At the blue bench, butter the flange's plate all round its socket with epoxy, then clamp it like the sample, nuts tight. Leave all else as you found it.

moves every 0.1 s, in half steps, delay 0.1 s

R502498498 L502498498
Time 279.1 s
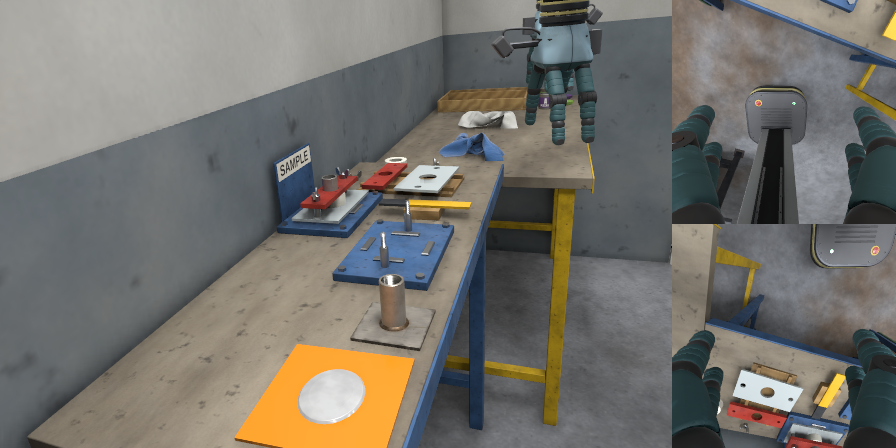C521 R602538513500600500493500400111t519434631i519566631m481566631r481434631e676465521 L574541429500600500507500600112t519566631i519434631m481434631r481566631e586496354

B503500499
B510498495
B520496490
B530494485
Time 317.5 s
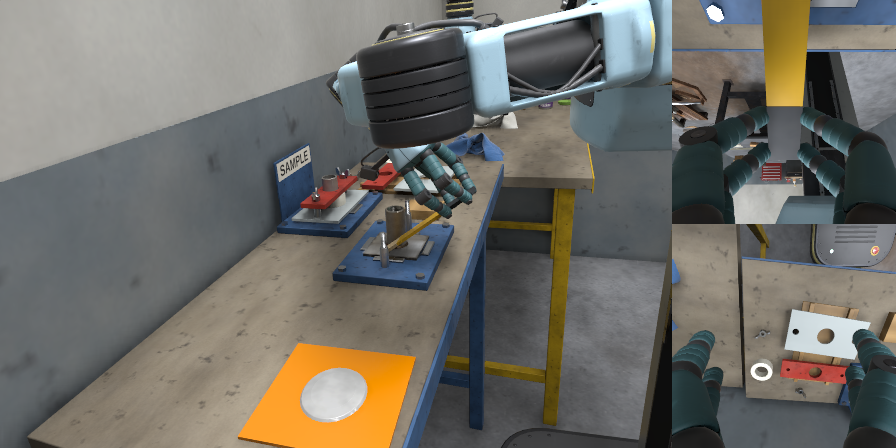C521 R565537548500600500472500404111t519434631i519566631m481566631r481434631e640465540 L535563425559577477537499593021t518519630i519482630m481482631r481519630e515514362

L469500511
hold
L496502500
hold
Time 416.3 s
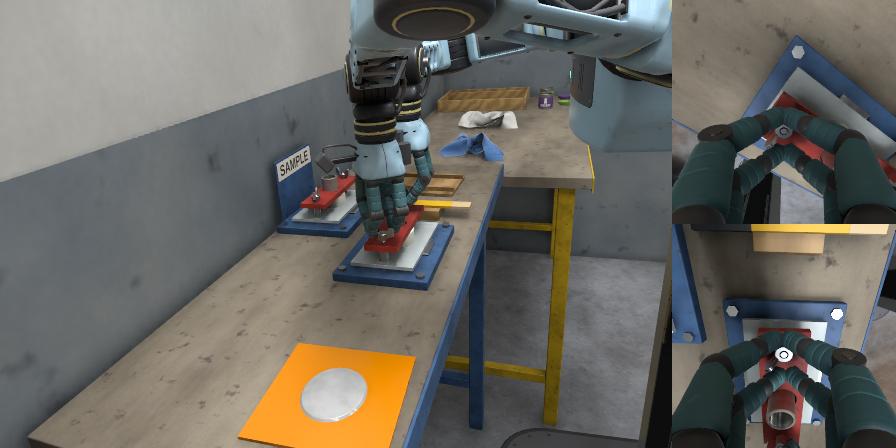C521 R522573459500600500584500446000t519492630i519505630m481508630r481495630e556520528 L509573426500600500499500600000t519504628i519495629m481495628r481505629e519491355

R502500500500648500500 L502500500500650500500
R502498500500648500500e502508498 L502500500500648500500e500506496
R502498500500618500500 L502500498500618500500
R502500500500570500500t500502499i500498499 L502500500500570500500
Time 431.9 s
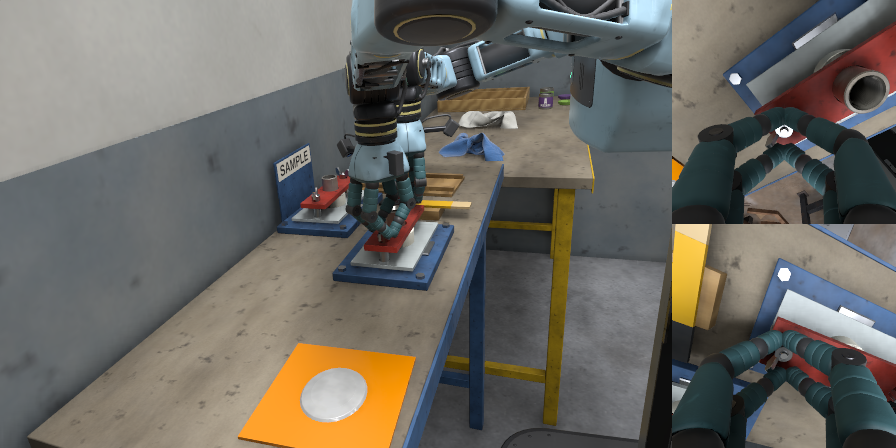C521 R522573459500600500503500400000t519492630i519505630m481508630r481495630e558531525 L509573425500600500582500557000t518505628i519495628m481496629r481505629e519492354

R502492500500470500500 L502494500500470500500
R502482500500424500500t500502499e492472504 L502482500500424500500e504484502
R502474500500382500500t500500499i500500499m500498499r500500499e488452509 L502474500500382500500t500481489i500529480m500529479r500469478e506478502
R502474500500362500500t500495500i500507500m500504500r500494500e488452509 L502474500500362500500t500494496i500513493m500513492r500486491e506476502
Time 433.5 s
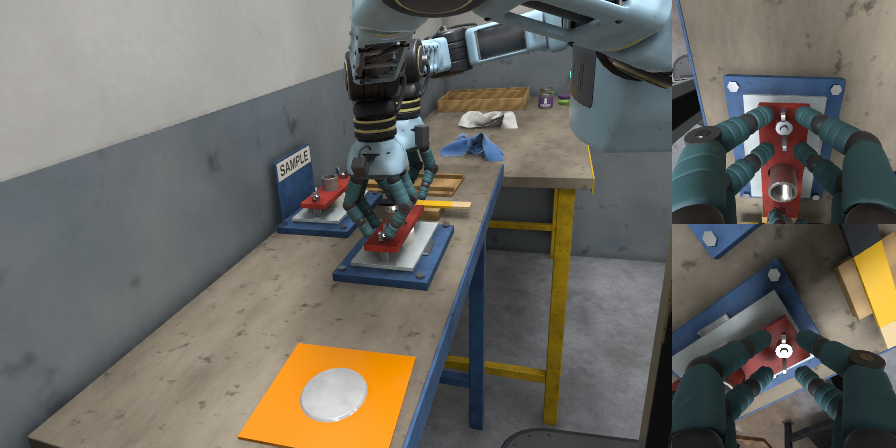C521 R522573459500600500580500560017t519484631i519517631m481517631r481483631e556521527 L509573425500600500406500535015t518516631i519484631m481485631r481516631e520486356

Rt500505500i500495500m500495500r500505500 Lt500495500i500505500m500505500r500495500
Rt500506500i500495500m500495500r500505500 Lt500495500i500505500m500505500r500495500
R504498500500524500500t500505500i500495500m500495500r500505500 L502500500500524500500t500495500i500505500m500505500r500495500
R504498500500562500500t500506500i500495500m500495500r500505500 L502500500500560500500t500495500i500505500m500505500r500495500
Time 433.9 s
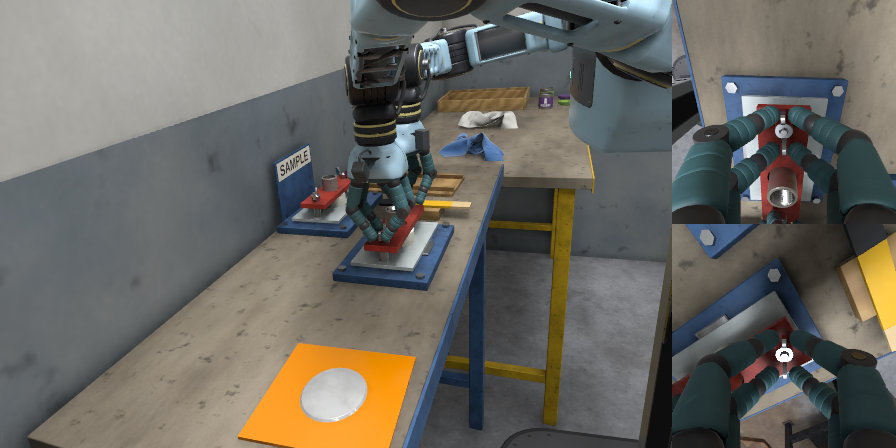C521 R522573459500600500582500558004t519490631i519511631m481511631r481489631e556522527 L509573425500600500407500538003t518509631i519490631m481490631r481510631e520487357

R502500502500594500500t500501500i500495500m500495500r500505500 L502500500500590500500t500495500i500500499m500505500r500499500
R502500502500606500500i500495500m500499499r500505500 L502500500500604500500t500495498i500509496m500508497r500491496e498506498
R502500502500604500500t500509496i500492496m500489495r500508496 L504500500500604500500t500486492i500525486m500522487r500475486
R502500500500600500500t500520490i500478487m500474485r500522487 L504500500500600500500t500479485i500538473m500532475r500462472
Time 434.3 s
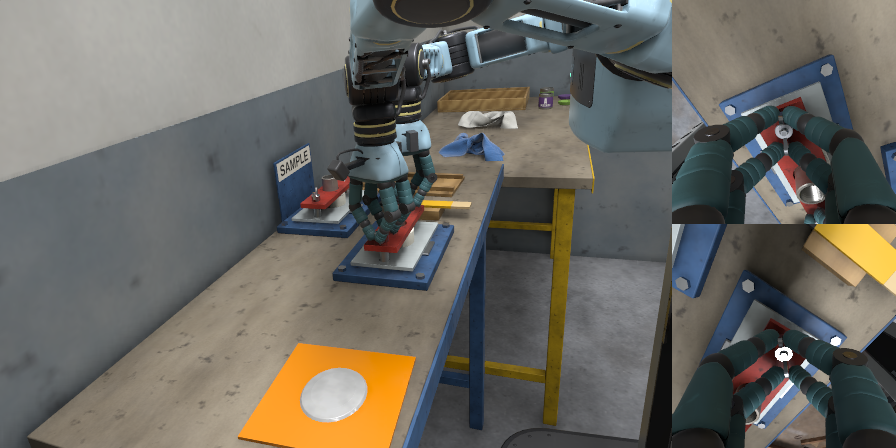C521 R522573459500600500600500504001t519488632i519506631m481512632r481494631e556523527 L509573425500600500442500581000t518505630i519490631m481495630r481510632e520488356

R502500500500594500500t500529482i500468475m500461472r500532475 L504498500500594500500t500477484i500540470m500534473r500460469
R504500500500588500500t500530481i500467473m500459469r500532474 L502498500500590500500t500478485m500533474
R504498500500582502500r500531476 L504498500502584502500t500479486e500504500
R504498500500576502500i500468475r500530477 L504498500502580502500i500538471r500461470
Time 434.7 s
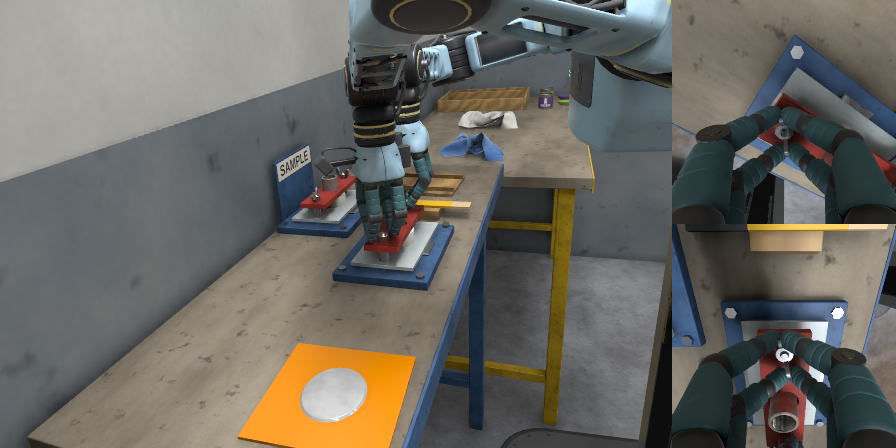C521 R522574459500600500588500453000t518490631i519504629m481511632r481498629e556525527 L509574425500600500492500600000t519504629i519491631m481496630r481510631e519490355

R504498500500570500500 L504498500500576500500
R504498500500564500500 L504498500500572500500
R504498500500550500500i500470476r500529477 L504498500500566500500m500531475
Ri500471477r500528478 L504498500500562500500
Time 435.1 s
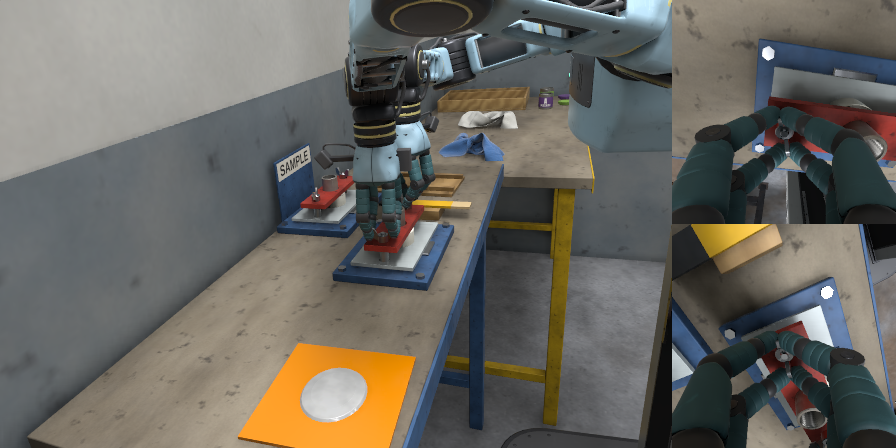C521 R522574459500600500566500425000t518488632i519502629m481513632r481499628e557527527 L509574425500600500533500594000t519503629i519490631m481498629r481511632e519490355

Rr500527479 L504496500500548500500t500481488m500529477
R504498500500508500500 L504496500500530502500
Ri500472478m500457468r500526480
Lt500485490i500541469r500458468
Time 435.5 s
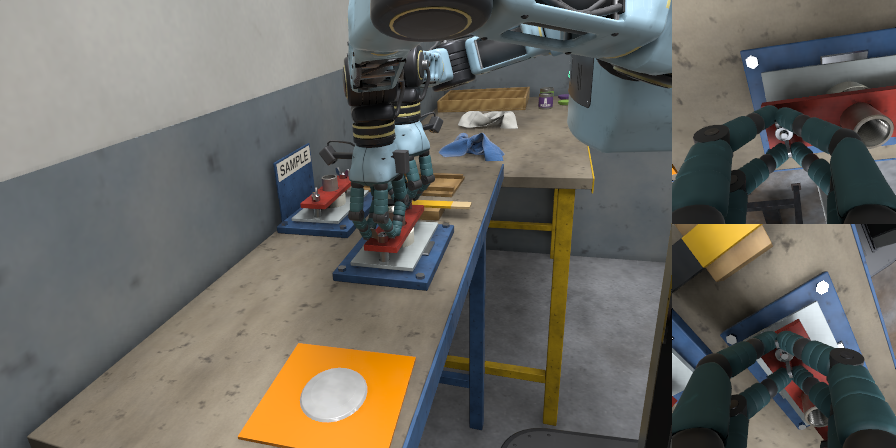C521 R522574459500600500562500422000t517488632i519502629m481513632r481500628e557527526 L508574426500600500551500586000t519500627i519488632m481499629r481513632e519491355

hold
Rt502532481r499525481 Lt500487492i500540472m500527479r500459471
L508492496500496500500t500494497i500519490m500514491r500478489
L508484496500484500500t500501501i500497501m500499500r500501500
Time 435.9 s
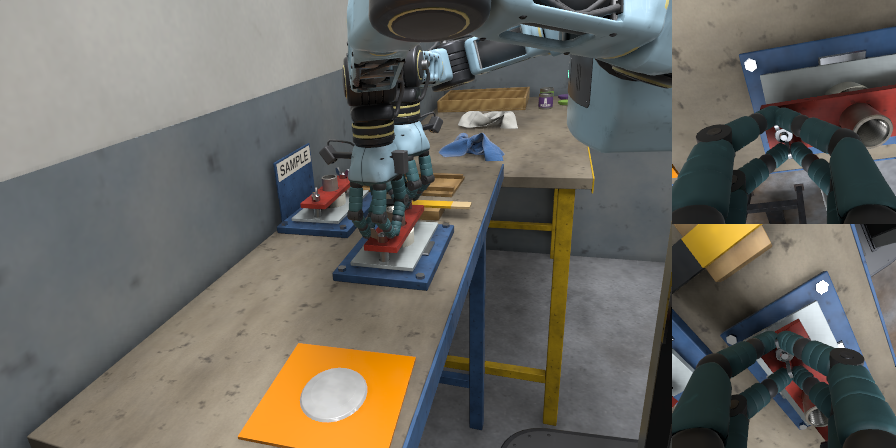C521 R522574459500600500562500422000t518488632i519502629m481513632r481500628e557527526 L508574426500600501552500585000t519499627i519490631m481498629r481513632e519491355

L508478496498476500500t500503500i500496500m500498500r500503500
Ri499472479m499456467r499524482 L510474496498472500500t500504500i500494500m500496500r500504500
L508476498500472500500t500513501i500490499m500486500r500510499e504484502
L502480500500474500500t500516503i500492499m500485501r500508499
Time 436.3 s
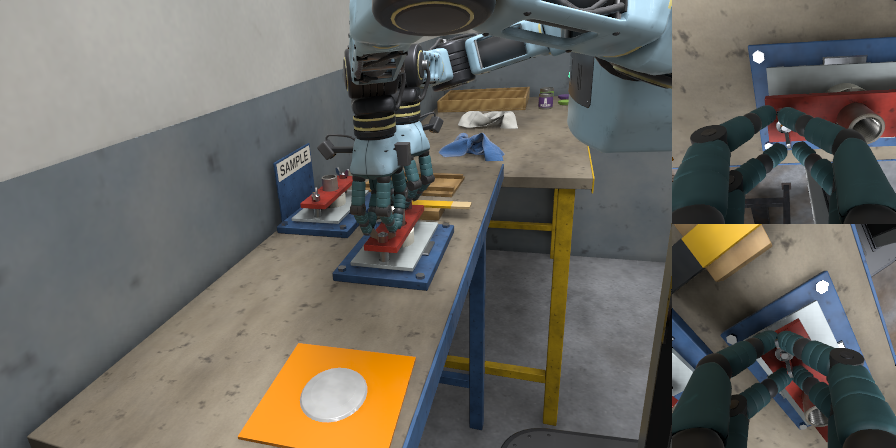C521 R522574459500600501562501422000t518488632i519502629m481513632r481500628e557527526 L509570425500600500539500592005t519505628i519484632m481493629r481517632e520489354

L502484500500476500500i500496499r500503499
L502484502500480502500t500507502m500493501
Rt501532480i499473479m499456466r499524483 L504488502500484502500t500503501i500501500
Lt500502501
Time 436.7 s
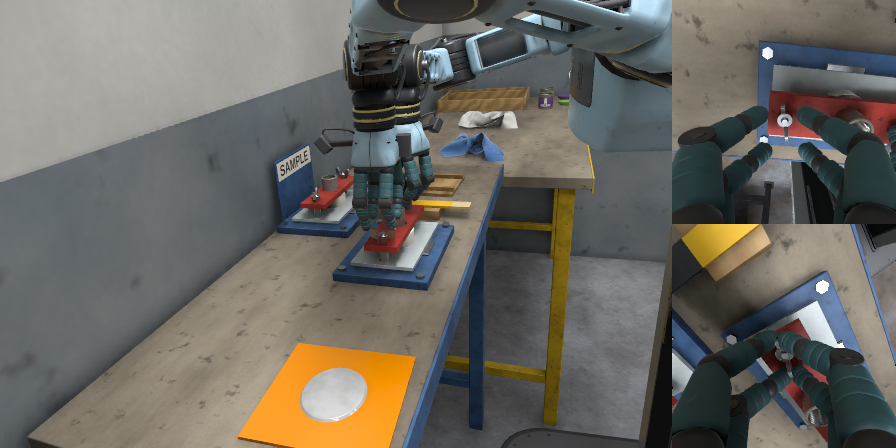C521 R522574459500600501562500422000t518488632i519502629m481513632r481500628e557527526 L509568425500600500527500596023t519519631i519479631m481481630r481521631e521487354

hold
hold
Ri499473480m499456466r499523483
hold
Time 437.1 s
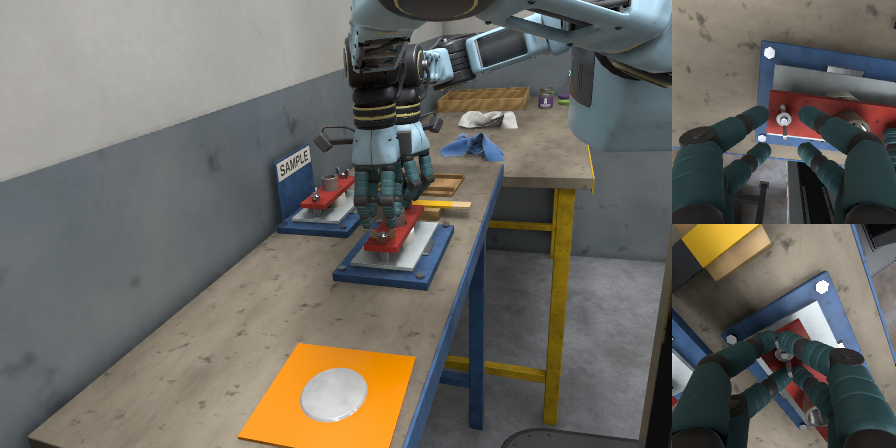C521 R522574459500600500562500422000t518488632i519502629m481513632r481500628e557527526 L509567425500600500525500597024t519520631i519480631m481480631r481521631e521487354

hold
L504498502
Ri499473480m499456465r499523483
Ri499473481m499456465r499523484
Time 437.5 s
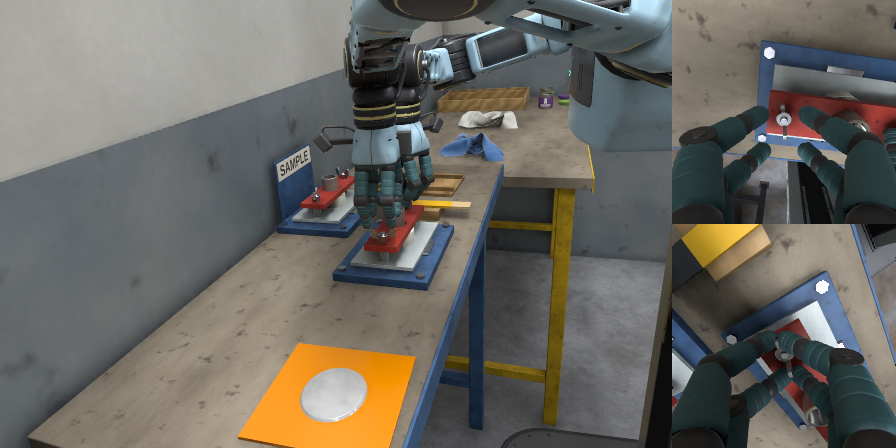C521 R522574459500600500562500422000t518488632i519502629m481513632r481500628e557527526 L509567426500600500525500597024t519520631i519480631m481480631r481521631e521487354

Ri499474481m499456465r499523484
Rt502533479i499474480m499456464r499522484
Rt501530482i499475482m499458468r499521485
R506492500500496500500t501516493i499487493m499476488r499511494
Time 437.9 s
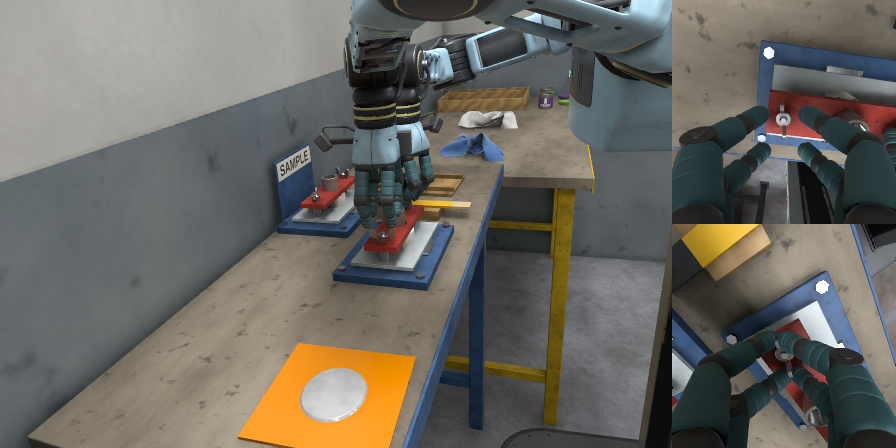C521 R522574459500600500562500422000t518488632i519502629m481513632r481500628e557527526 L509567426500600500525500597024t519520631i519480631m481480631r481521631e521487354

R506486500500486500500t499500500i500501500m500501500r500499500
R504480500500478500500t500498500i500502500m500503500r500498500
R504474500500476500500t500496500i500504500m500505500r500497500
R504476500500476500500t501490499i500514500m500510499r500486500
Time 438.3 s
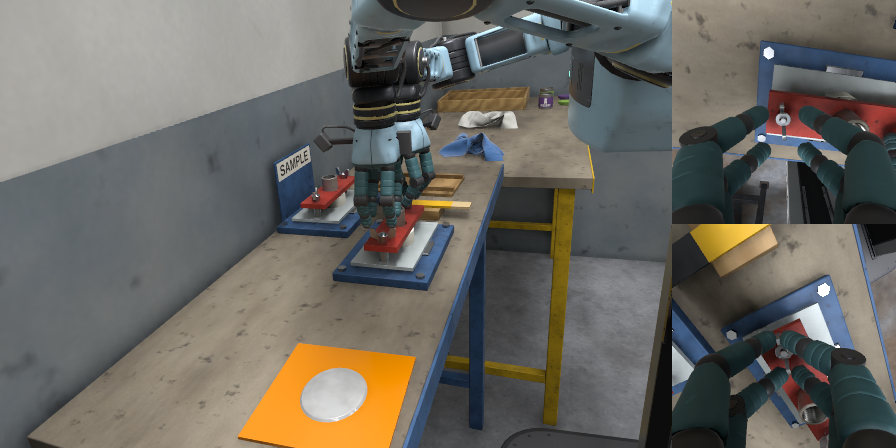C521 R522571459500600501570500429003t518486632i519505630m481515632r481496630e556525526 L509567426500600500525500597024t519520631i519480631m481480631r481521631e521487354

R502480502500476500500t501492499i500515501m500506499r500484501
R500484502500476500500t501496499m500503499
R500486502500480500500r500493501
R502490500500486500500t500502500m500499500
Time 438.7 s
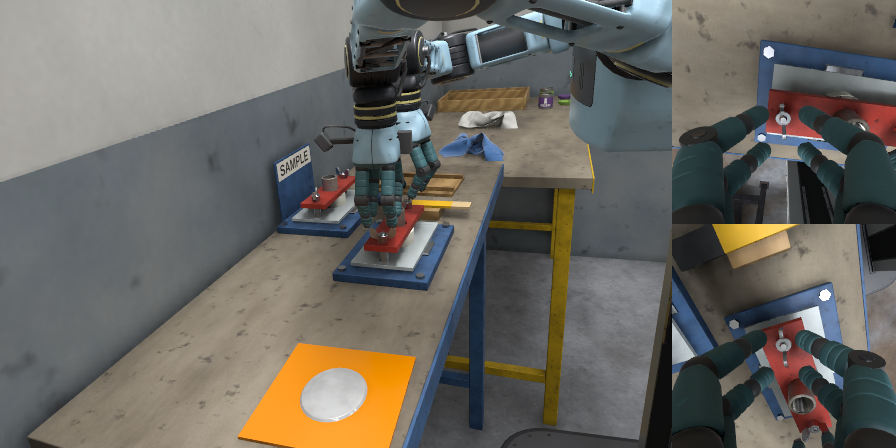C521 R522568459500600501579500439024t519479631i519519631m481521631r481481631e556523527 L509567426500600500525500597024t519520631i519480631m481480631r481521631e521487354

Rt500501500
hold
Rr500499500
hold
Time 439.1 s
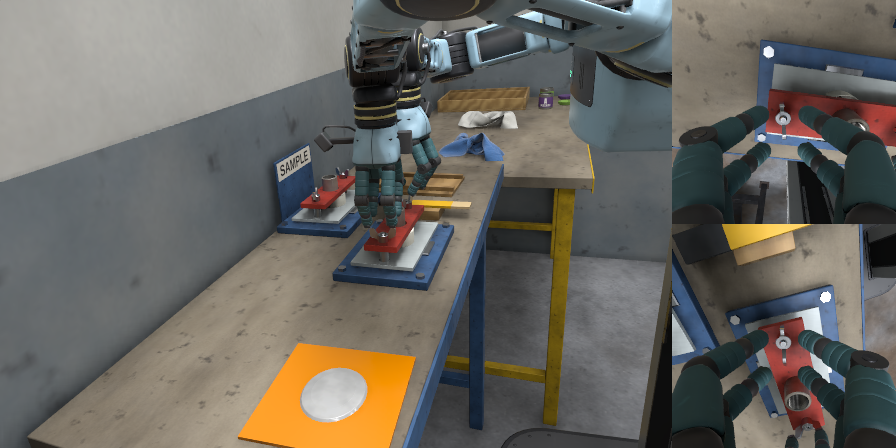C521 R522567459500600501581500442023t519480631i519520631m481520631r481481631e556523526 L509567426500600500525500597024t519520631i519480631m481480631r481521631e521487354

Lt500498500i500501500r500499500
L502502500500494500500t500497499i500504499m500503499r500496499
L502506500500484500500t500490497i500515495m500513496r500486495
L502512500500482500500t500496499i500505499m500505499r500495499
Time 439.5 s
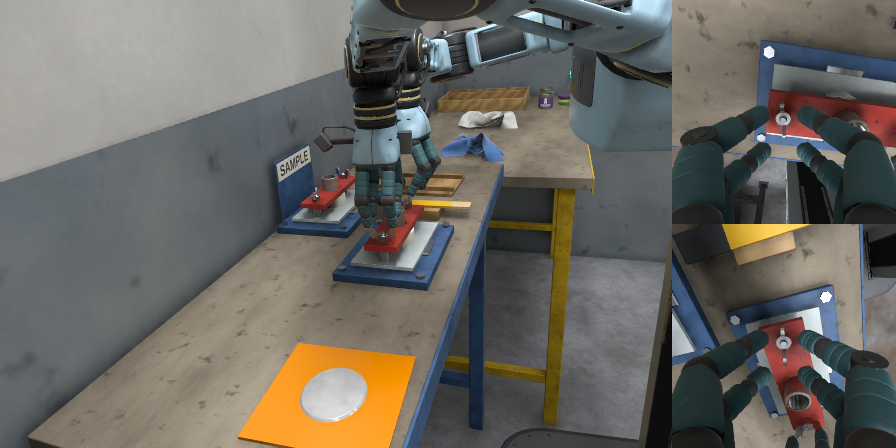C521 R522567459500600501581500442023t519480631i519520631m481520631r481480631e556523526 L509568426500600500522500598016t519516630i519484630m481483630r481517630e521487354

L504520500t500491497i500513495m500512496r500487496
L504524502t500504502i500494503m500495503r500505503
L504526502t500503502i500496503m500496503r500504503
L502520500t500500502i500498503m500499503r500501503
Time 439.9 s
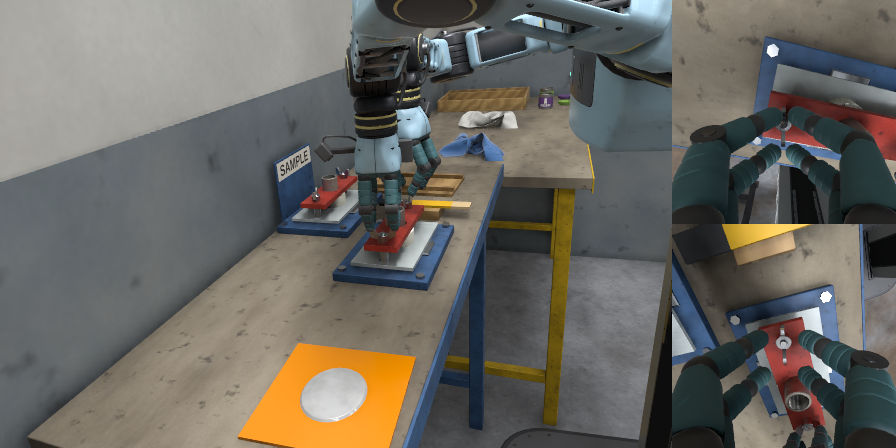C521 R522568459500600501581500442023t519480631i519520631m481520631r481480631e556523526 L509572426500600500517500599010t519514630i519487630m481487630r481513630e520489355

Li500503501
L502504500t500495500i500505500m500505500r500495500
Lt500495500i500505500m500505500r500495500
L502500500500514500500t500495500i500505500m500505500r500495500
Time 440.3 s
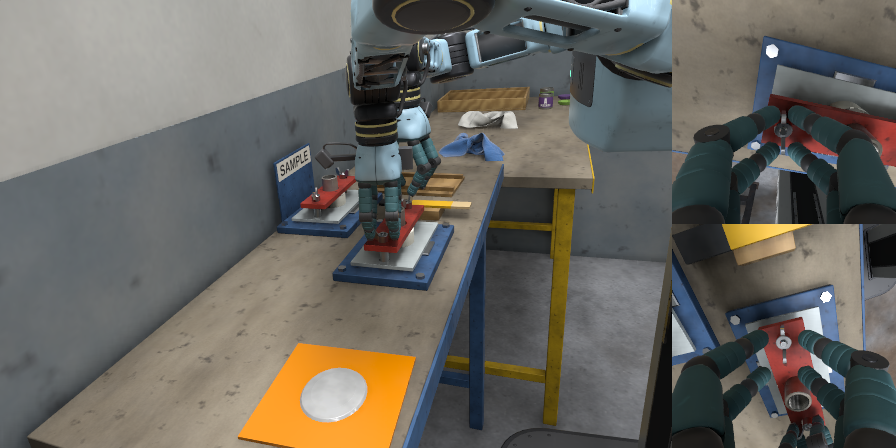C521 R522567459500600501581500442023t519480631i519520631m481520631r481480631e556523526 L509573426500600500517500599003t519510631i519490631m481490631r481510631e519490355

L502500500500534500500t500495500i500501500m500505500r500495500
L502500500500550500500t500495498i500509496m500508496r500492496
L502500502500552500500t500486492i500525485m500522487r500475485
L502500500500548500500t500479485i500539471m500532476r500462471
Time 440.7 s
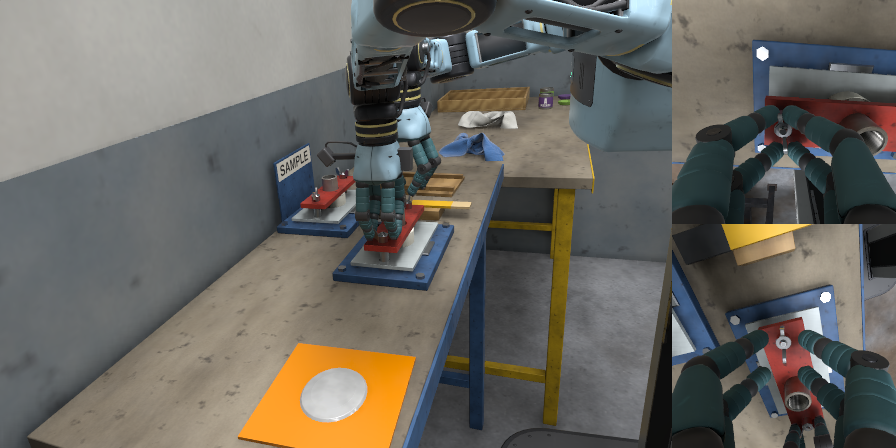C521 R522567459500600501581500442023t519480631i519520631m481520631r481480631e556523526 L509573426500600500539500592000t519504630i519488632m481496629r481511632e519490355

L502500502500542500500t500480486i500543466m500531476r500457466
L502498502500532500500t499482488i500544465m500528478r500456464
Lt499483489i500542468m500524482r500458468
Lt498484490m500525480
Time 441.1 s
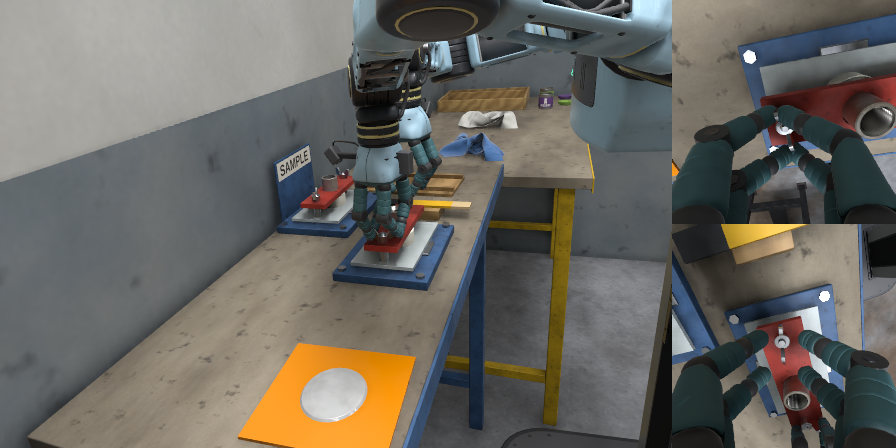C521 R523567458500600501581500442023t519480631i519520631m481520631r481480631e556523526 L510574425500600500556500583000t520501628i519488632m481502626r481509632e519491355

hold
hold
R502496504t500499500i500502500m500501500r500499500 L498496508500500502500t498485491i500541470m500523481r500461470
R502474504t500487500i500514500m500513500r500487500 L498496508500488502500t499493496i500522489m500512492r500479489e500492506
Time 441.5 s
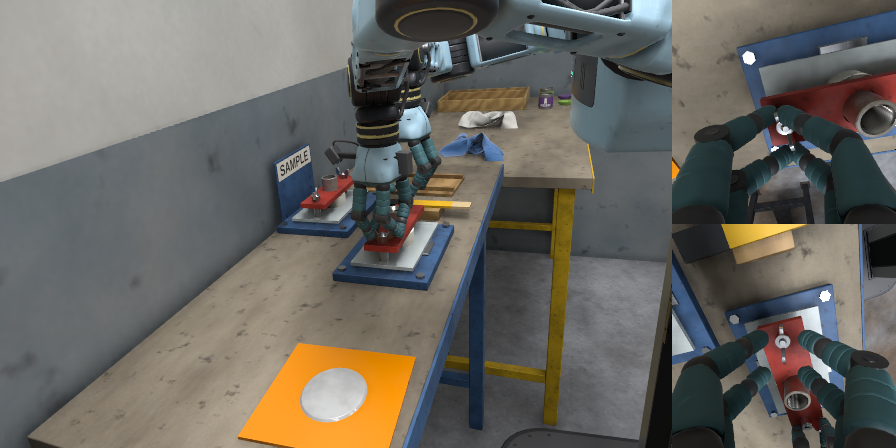C521 R522567458500600501581500442024t519480631i519520631m481520631r481480631e556523526 L510574425500600500556500583000t520502628i519488632m481502626r481510632e519491355

R508450508t500484500i500516500m500516500r500484500e496460508 L498496508502474500500t500501500i500499500m500499500r500501500e500494508
R527426525t500487500e505430530 L498494508502464500500t500502500i500497500m500498500r500502500
R548416546e522424551 L496494506502462500500t500504500i500495500m500496500r500504500
R567420561e539434566 L496490506500472502500t499513501i500490499m500487502r500510499
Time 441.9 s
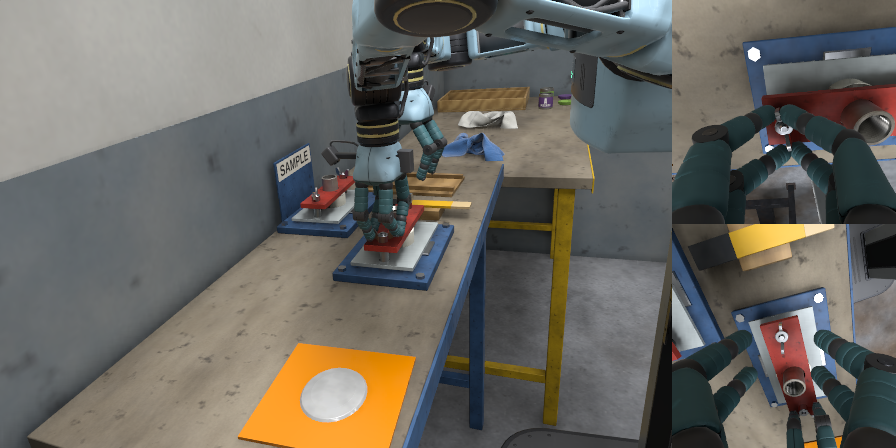C521 R526557462499600501581501442053t519465631i519534631m481535631r481465631e557514531 L509573425500600500541500591003t521505628i519485632m481497628r481514633e519490355

R575430567m500501500e553438572 L500482504t499507501i500498499m500494501r500502498e500498502
R571448559e551452560 L504470502t499516502i500490499m500480502r500511499e506490496
R556460543 L504454498t499523502i500482499m500474502r500519499
R533478524500498498500 L504434490i500484500m500476502r500518500
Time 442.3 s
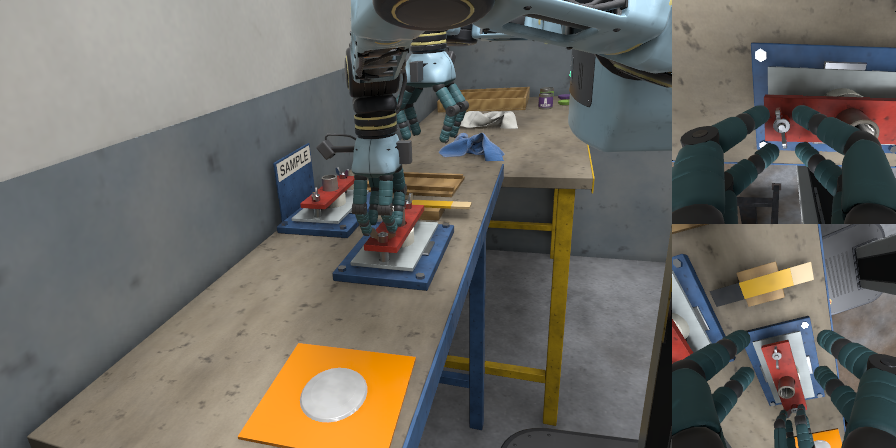C521 R537547472499600500581501441055t519464631i519535631m481536631r481464631e565505542 L509569426499600500535500594031t520522631i519475632m481479630r481524632e520488355

L503418478
L506414452
L509418428
L510430411
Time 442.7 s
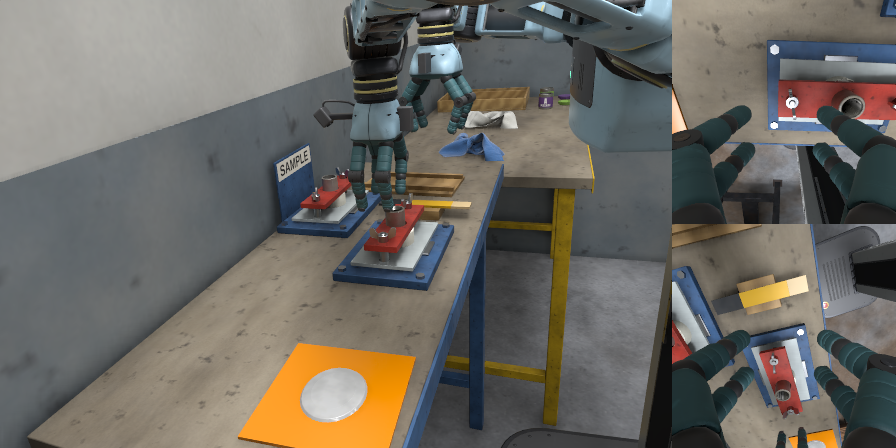C521 R539546473500600500582500442055t519464631i519535631m481536631r481464631e567505543 L510555419499600500535500594054t519535631i519465632m481465631r481536631e526485345

L512442411
L510458425
L507470446
R502500502 L504482468498500498500e521502479
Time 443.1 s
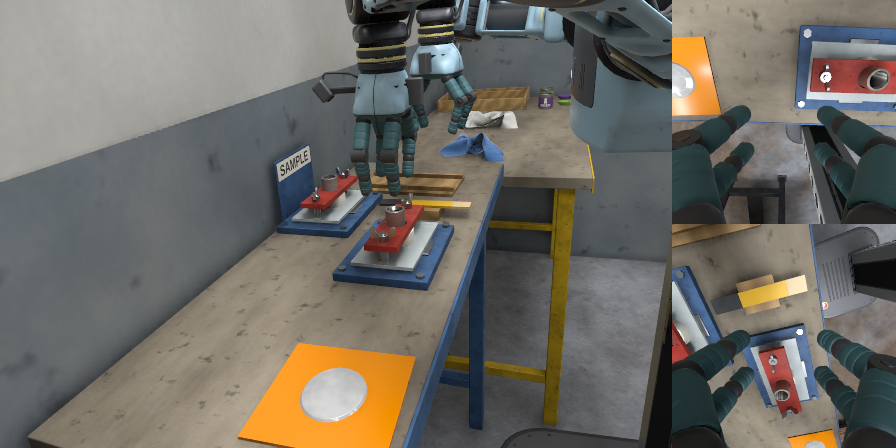C521 R539545473500600500582500442055t519464631i519535631m481536631r481464631e567505543 L511546406499600501535500594055t519535631i519464632m481464631r481536631e535488333

hold
hold
hold
hold
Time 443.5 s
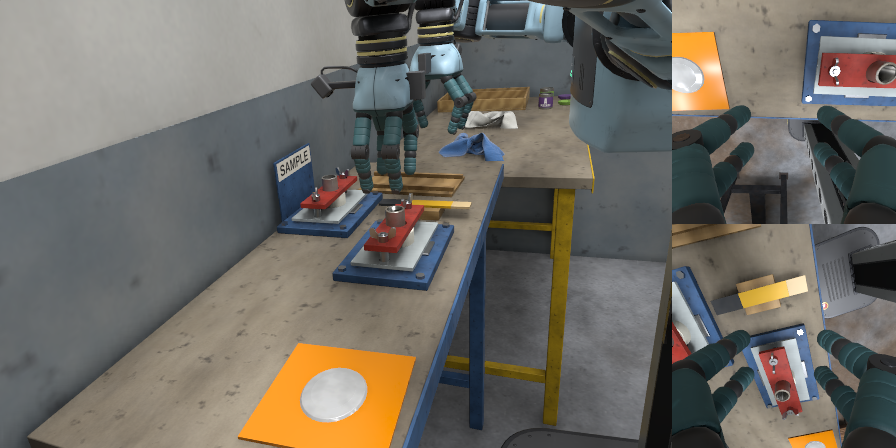C521 R539546473500600500582500442055t519464631i519535631m481536631r481464631e567505543 L511545404500600500535500594055t519535631i519464632m481464631r481536631e536488332

hold
hold
hold
hold
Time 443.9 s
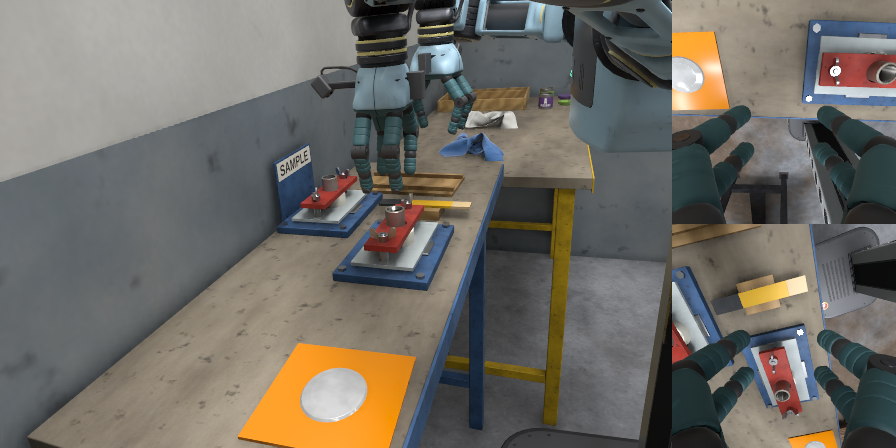C521 R539546473500600500582500442055t519464631i519535631m481536631r481464631e567505543 L511545404500600500535500594055t519535631i519464632m481464631r481536631e536488332

hold
hold
hold
hold
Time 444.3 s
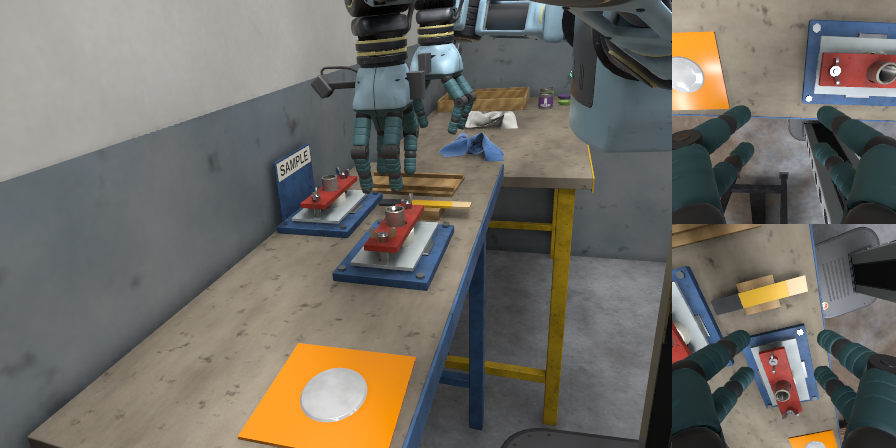C521 R539546473500600500582500442055t519464631i519535631m481536631r481464631e567505543 L511545404500600500535500594055t519535631i519464632m481464631r481536631e536488332

hold
hold
hold
hold
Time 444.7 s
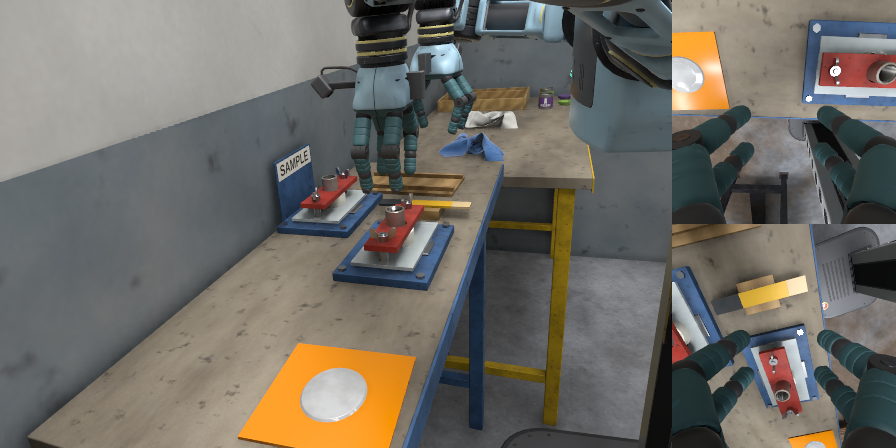C521 R539546473500600500582500442055t519464631i519535631m481536631r481464631e567505543 L511545404500600500535500594055t519535631i519464632m481464631r481536631e536488332

done
